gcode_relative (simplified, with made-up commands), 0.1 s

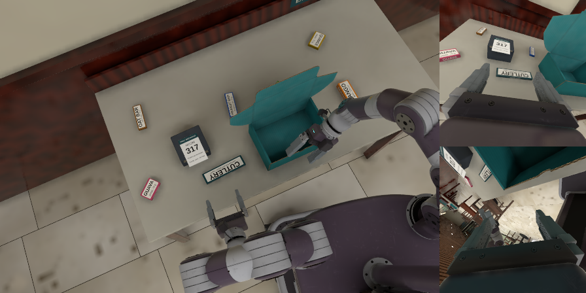R 341 90 961, -28 66 -70, -23 -75 -62, 94. L 260 377 915, 95 8 -31, 12 -99 10, 94. Base. Camera 50 365 2119, 31 -1 -95, -21 -98 -6

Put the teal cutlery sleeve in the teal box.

T1 G91 G1 X0.1 Y2.5 Z-0.4 A1.3 B-8.1 C8.8 S94.0
